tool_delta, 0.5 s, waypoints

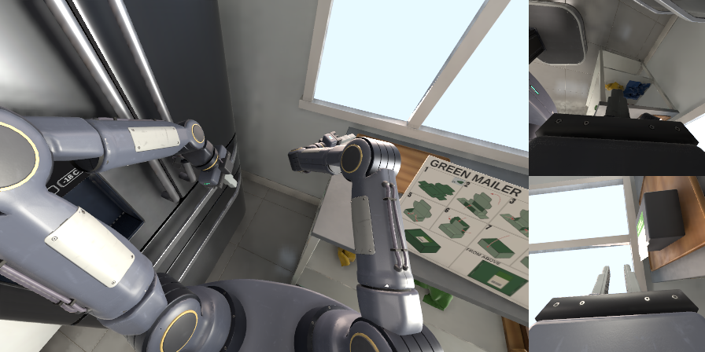R 323 553 601, 90 0 43, 0 100 0, 25. L -98 530 386, 36 93 11, 14 -17 97, 0. Base. Head 8 52. Camera 704, 0 79 62, 100 0 0

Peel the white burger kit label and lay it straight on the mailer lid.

R501570540500500500500 L500501501500500500500 B500500500 E500500
